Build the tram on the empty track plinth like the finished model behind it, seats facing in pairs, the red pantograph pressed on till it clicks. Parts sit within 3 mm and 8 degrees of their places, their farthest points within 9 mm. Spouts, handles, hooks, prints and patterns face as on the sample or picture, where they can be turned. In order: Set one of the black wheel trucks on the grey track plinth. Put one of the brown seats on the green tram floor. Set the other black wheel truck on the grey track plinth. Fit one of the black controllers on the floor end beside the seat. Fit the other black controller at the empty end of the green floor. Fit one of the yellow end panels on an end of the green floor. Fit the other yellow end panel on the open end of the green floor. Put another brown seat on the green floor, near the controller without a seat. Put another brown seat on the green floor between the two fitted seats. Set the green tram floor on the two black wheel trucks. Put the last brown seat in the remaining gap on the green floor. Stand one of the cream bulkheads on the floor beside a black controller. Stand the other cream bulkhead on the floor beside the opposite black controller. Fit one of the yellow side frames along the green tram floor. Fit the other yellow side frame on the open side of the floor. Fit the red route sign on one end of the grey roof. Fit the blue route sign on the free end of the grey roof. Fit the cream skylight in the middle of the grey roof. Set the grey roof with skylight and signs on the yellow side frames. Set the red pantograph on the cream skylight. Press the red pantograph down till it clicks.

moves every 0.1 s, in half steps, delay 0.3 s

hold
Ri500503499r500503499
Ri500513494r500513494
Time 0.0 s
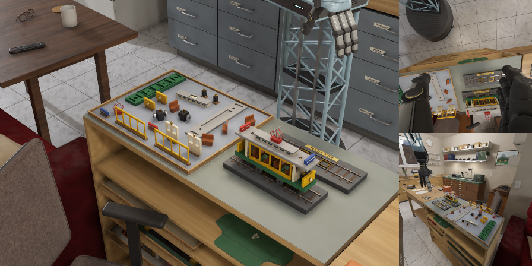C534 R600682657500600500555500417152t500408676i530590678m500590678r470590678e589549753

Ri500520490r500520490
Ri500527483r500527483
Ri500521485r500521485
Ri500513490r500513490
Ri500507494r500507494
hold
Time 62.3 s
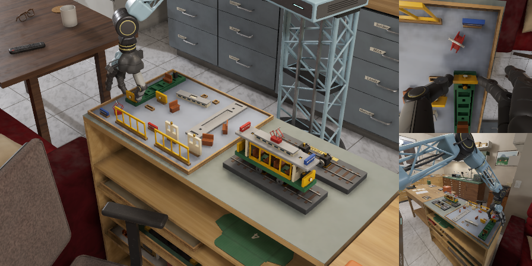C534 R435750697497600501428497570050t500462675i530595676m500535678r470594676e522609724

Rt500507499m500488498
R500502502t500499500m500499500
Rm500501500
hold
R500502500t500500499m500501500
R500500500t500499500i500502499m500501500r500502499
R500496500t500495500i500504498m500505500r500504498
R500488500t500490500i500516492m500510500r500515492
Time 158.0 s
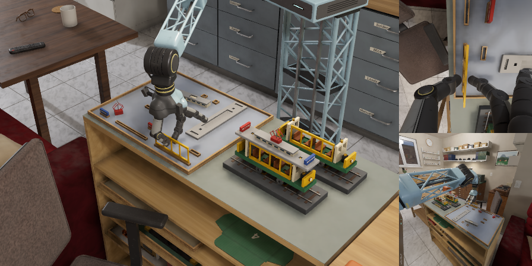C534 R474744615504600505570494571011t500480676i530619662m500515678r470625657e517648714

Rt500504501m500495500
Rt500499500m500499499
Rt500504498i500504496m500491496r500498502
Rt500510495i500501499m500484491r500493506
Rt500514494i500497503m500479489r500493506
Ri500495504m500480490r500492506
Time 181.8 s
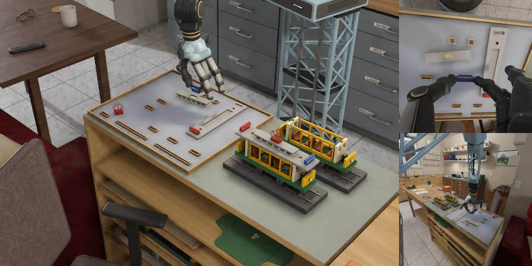C534 R498736683505600494572493431038t500467676i530595676m500529678r470595676e519579758

R600526509500500498500
R582534507
R560536507
R534534504
R516528502
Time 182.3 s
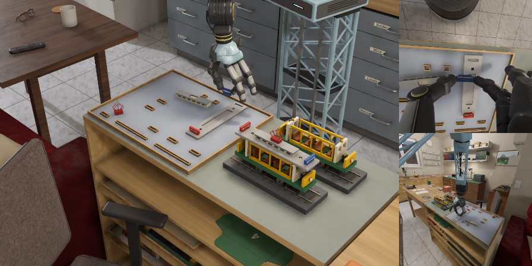C534 R525741685506600493573491432038t500467676i530595676m500529678r470595676e529574751

R504518500
R500510500
R500504500
hold
hold
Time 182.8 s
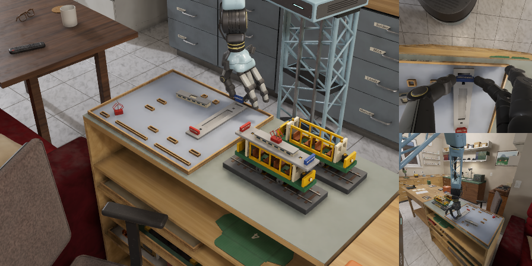C534 R534749686507600493573490432038t500467676i530595676m500529678r470595676e532577744

hold
R498502500
R498506500
R498510500498500498500
R498510500
R496510500500500500500
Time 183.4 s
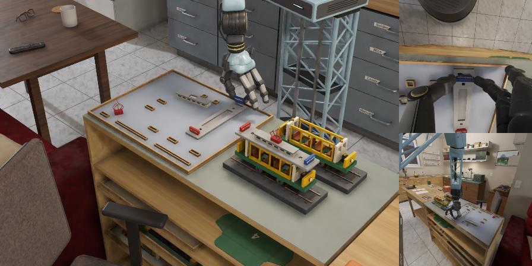C534 R534749686507600493573490432038t500467676i530595676m500529678r470595676e532578743

R496508500
R498510500504500504500
R500510500508500508500
R506510498510500512500
R506508496508500510500
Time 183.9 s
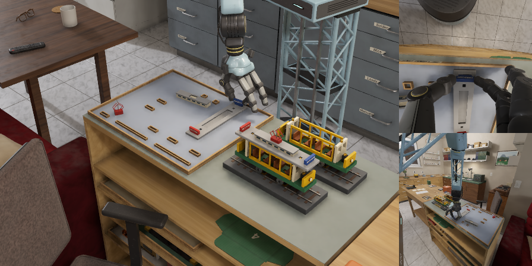C534 R533752685507599493573490432038t500467676i530595676m500529678r470595676e530580742

hold
hold
R500504502t500513497m500479494
R502502502t500506499m500490498
Rt500499500m500500501
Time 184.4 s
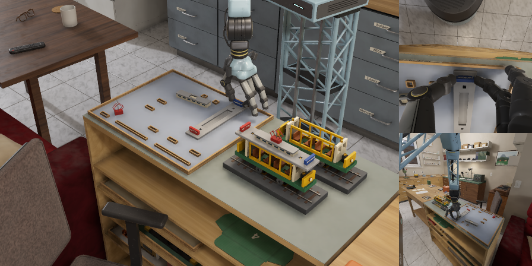C534 R534753685501600499573498432038t500468676i530595676m500529678r470595676e539580735

Rm500501500
hold
Rt500499500m500500499
R500496500t500498500m500501500
R500488500t500494500i500505497m500506500r500505497
R500472500t500492500i500516491m500508500r500516492
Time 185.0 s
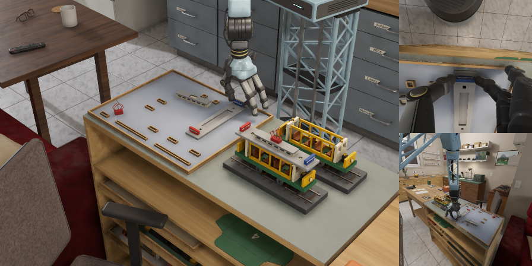C534 R534753685501600499573498432042t500466676i530595676m500531678r470595676e539580735

R494458504500498500500t500495500i500517491m500506500r500517490
R472454510500486500500t500499500i500520487r500516490
R450458515500472500500i500515489r500514489
R440474517500454498500i500510492r500511492
R446488515500440498500i500506495r500507494
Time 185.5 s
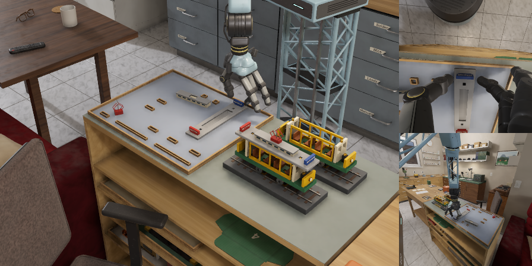C534 R533749685501600499573498432055t500459676i530608669m500538678r470608669e539576738

R450498513500432498500r500503497
R452502513500432500500
R450504513500432500500
R452504513500432500500r500503497
R452504513500432498500r500503497
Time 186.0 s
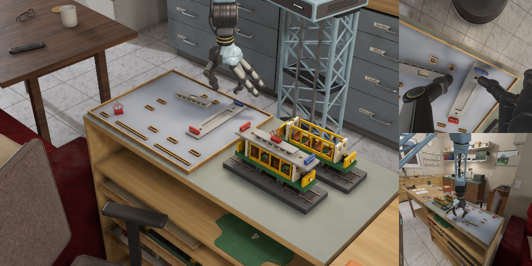C534 R521742689502600500595498468055t500460676i530624657m500538678r470621660e527576751

R452504515500434498500r500506495
R452504515500434498500
R452504513500432500500r500505496
R454506514500434500500r500503497
R456506514500440500500
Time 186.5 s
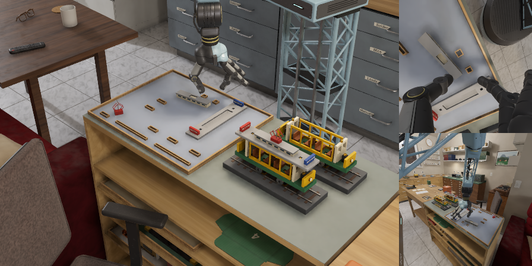C534 R508743693503600502596497528055t500460676i530624657m500538678r470619662e512583763

R458508512500450500500
R462510512500462500500
R472514508500478500500
R480516506
R490514502
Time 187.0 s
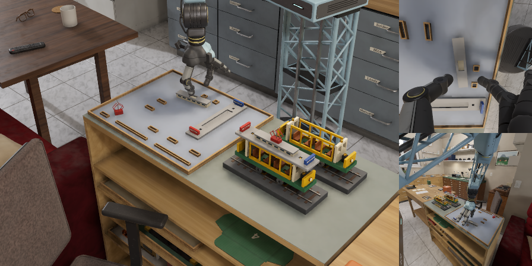C534 R496745697502600503567496574055t500460676i530624657m500538678r470624657e502591772

R496510502
hold
hold
hold
hold
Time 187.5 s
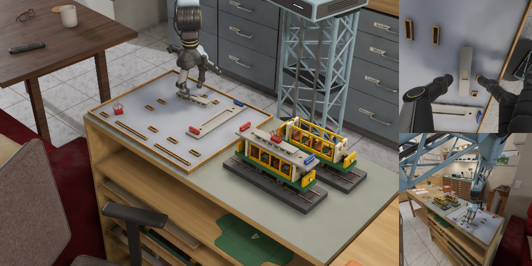C534 R492748698502600504559496580055t500460676i530624657m500538678r470625657e499594774

R500508500t500502500m500498500
R500516498498498500500t500505500m500495500
R500522498
R500522500t500505500m500495500
R500518500t500505500m500495500
R500514500t500505500m500495500
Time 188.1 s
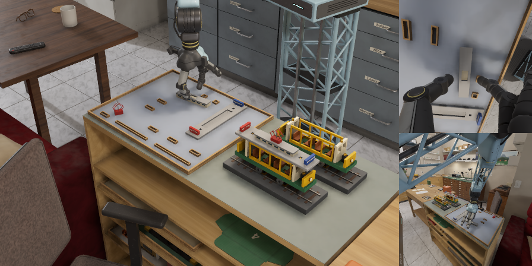C534 R492749698502600503559496580053t500461676i530624657m500537678r470625657e498595773

Rt500505500m500495500
Rt500505500m500495500
Rt500505500m500495500
Rt500505500m500495500
Rt500505500m500495500
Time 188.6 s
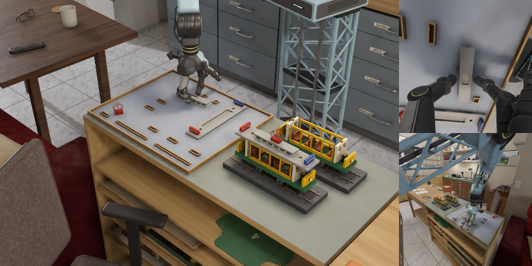C534 R492754698502600503559497581037t500468676i530624657m500529678r470625657e497598772

Rt500505500m500495500
Rt500502499m500495498r500499501
Rt500507497i500494505m500487495r500494505
Rt500513495i500493506m500480492r500493506
Rt500514495i500492506m500479492r500492506
Rt500514495i500492506r500492506
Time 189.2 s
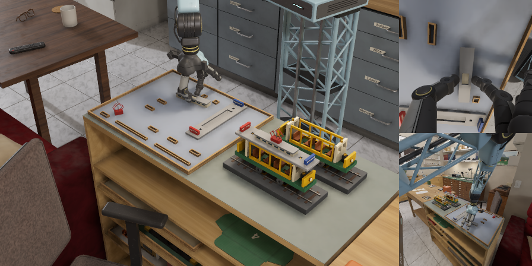C534 R492754698502600503559497581025t500474676i530624657m500523679r470625657e497598772

Rt500513496i500492506m500482494r500492506
Rt500509497i500492505m500488496r500492505
Rt500505499i500492505m500494498r500492505
R500502500t500504499i500497502m500494498r500497502
Ri500502499r500502499
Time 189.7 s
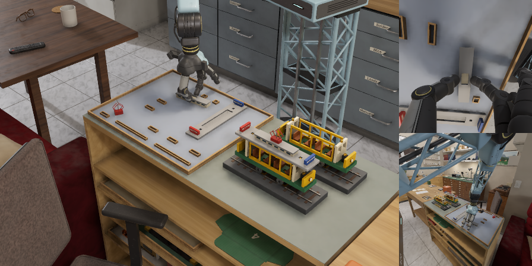C534 R492754698502600503559497581022t500475675i530613666m500521677r470613666e497598772

Ri500505497r500505497
R500502500
Ri500504498r500503498
hold
R502492500
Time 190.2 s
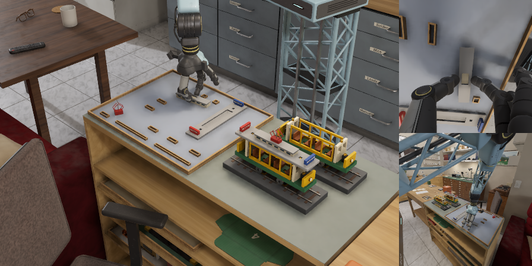C534 R492754698502600503559497581024t500475676i530610668m500522678r470610668e497598772

R502474498i500504496r500502499
R508460488500510500500
R518458470502526498500t500504499m500495499
R526468456502544498500t500504499i500504497m500496499
R526480456504556498500t500500501i500512490m500502502r500511491
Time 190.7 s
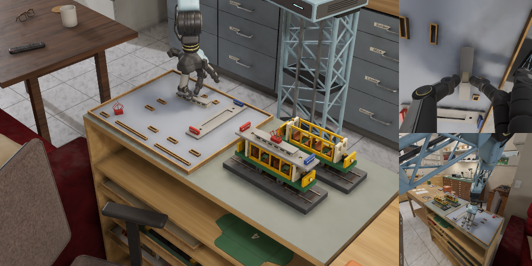C534 R492751698501600503559497581016t500477675i530614666m500517676r470613666e498596772

R518492474502540498500t500501502m500501503
Rt500502501m500500502
R498500500500502500500t500503501m500496501
Rt500505500m500495500
Rt500505500m500495500
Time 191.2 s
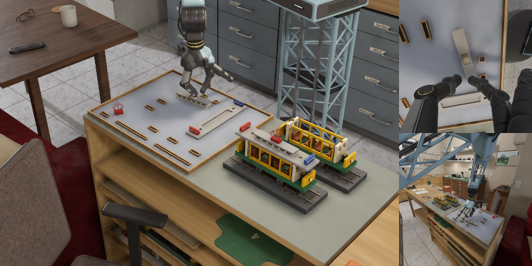C534 R497745689504600503583495556012t500480676i530621661m500516678r470623658e504592766

Rt500505500m500494500
Rt500501500i500503497m500502500
R496500508500496500500t500496500m500507500
R490502516500490500500t500492500i500504497m500511500
R486506524498476502500t500489500i500504496m500512500
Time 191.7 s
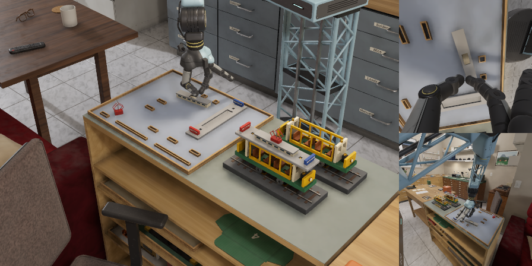C534 R497745690504600503583495556000t500486676i530622659m500509678r470625657e504592766

R484510528496464502500t500488500i500502498m500512500
R486510524496460502500t500488500m500512500
R488510522498464502500t500488500m500511500
R492510516498476502500t500488500m500511500
R492510514500488502500t500491500m500508500
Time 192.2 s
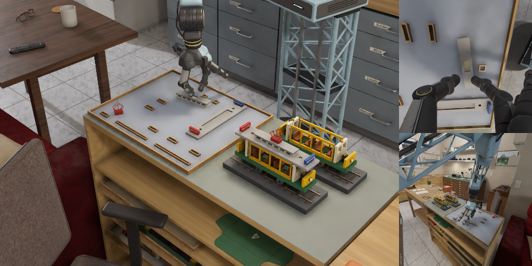C534 R494746694502600503571497571027t500474676i530625657m500525678r470625657e502592770

R494508510500496500500
R496508506
hold
hold
hold
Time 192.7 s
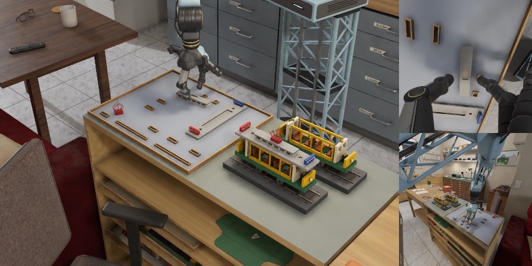C534 R492749698501600502559498581053t500461676i530625657m500537678r470625657e499594773

hold
R500508500t500501500m500499500
R500518500t500504500m500495500
R500524500t500505500
R500522500t500505500m500494500
R500518502t500505500m500494500
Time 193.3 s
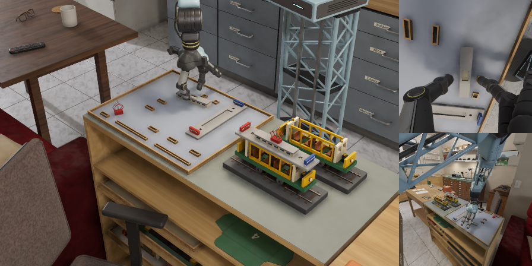C534 R492750698501600502559498581054t500460676i530625657m500538678r470625657e499594773

R500514502t500505500m500495500
Rt500505500m500494500
Rt500505500m500495500
Rt500505500m500495500
Rt500505500m500494500
